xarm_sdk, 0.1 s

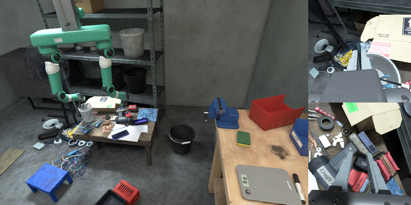R 209 -219 149, 56 27 -78, 68 -69 25, 30. L 297 179 229, 76 16 -63, 8 -98 -15, 6. Base. Camera -1442 -389 1262, 83 -9 -56, -14 -99 -5
right.set_servo_cartesian([209.2, -219.5, 148.6, 162.0, -34.9, 55.0])
right.set_gripper_position(317)
left.set_servo_cartesian([296.8, 179.3, 228.8, -166.3, -49.4, -5.6])
left.set_gripper_position(68)
base.move(0.0, 0.0, 0.0)

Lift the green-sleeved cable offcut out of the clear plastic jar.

right.set_servo_cartesian([217.9, -220.9, 160.4, 157.6, -34.5, 59.5])
left.set_servo_cartesian([306.8, 193.2, 298.2, -176.3, -48.4, 3.5])
left.set_gripper_position(4)
base.move(-0.1, -0.1, 0.0)
